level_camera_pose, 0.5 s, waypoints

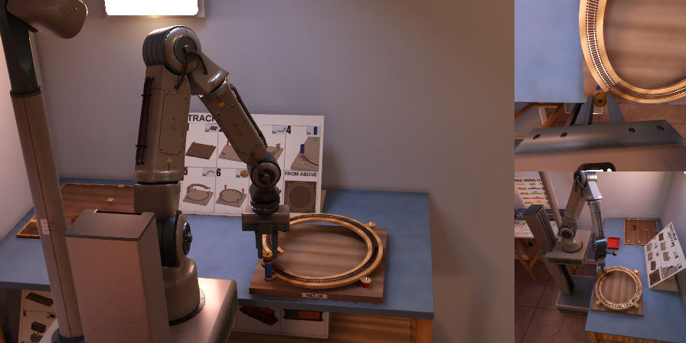R -21 942 1496, 0 100 0, 100 0 -8, 23. Base. Camera 1039, -2 44 90, 100 5 0
R495735624500600500600500492023 B500500500

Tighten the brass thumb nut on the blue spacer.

R495735624500600500542500409018
